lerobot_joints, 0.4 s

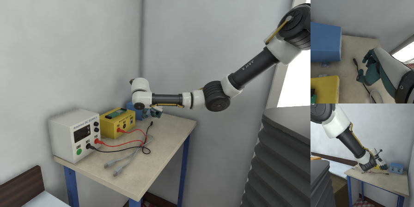R joints 20 34 67 -1 -111 148, 343 -605 57, 13 -27 -96, -94 -33 -3, 12, tips 17 28 107, 18 66 108, 6 43 74, -10 40 66, -22 39 60. Torso joints 378. Camera 545 250 442, -24 -91 -33, -97 24 4
{"j1.pos": 19.6, "j2.pos": 34.3, "j3.pos": 67.1, "j4.pos": -0.8, "j5.pos": -110.7, "j6.pos": 147.9, "grip.pos": 13, "thumb_x.pos": 17.4, "thumb_y.pos": 27.6, "thumb_z.pos": 106.6, "index_x.pos": 17.6, "index_y.pos": 66.4, "index_z.pos": 108.2, "middle_x.pos": 6.1, "middle_y.pos": 43.4, "middle_z.pos": 74.2, "ring_x.pos": -9.6, "ring_y.pos": 40.1, "ring_z.pos": 65.7, "little_x.pos": -21.6, "little_y.pos": 38.7, "little_z.pos": 60.0, "t1.pos": 377.9}

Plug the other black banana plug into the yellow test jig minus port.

{"j1.pos": 24.2, "j2.pos": 34.8, "j3.pos": 56.0, "j4.pos": -0.5, "j5.pos": -110.4, "j6.pos": 154.0, "grip.pos": 13, "thumb_x.pos": 17.5, "thumb_y.pos": 27.1, "thumb_z.pos": 106.4, "index_x.pos": 17.7, "index_y.pos": 66.2, "index_z.pos": 108.2, "middle_x.pos": 6.1, "middle_y.pos": 43.5, "middle_z.pos": 74.7, "ring_x.pos": -9.7, "ring_y.pos": 40.3, "ring_z.pos": 65.0, "little_x.pos": -21.2, "little_y.pos": 39.5, "little_z.pos": 59.6, "t1.pos": 377.9}
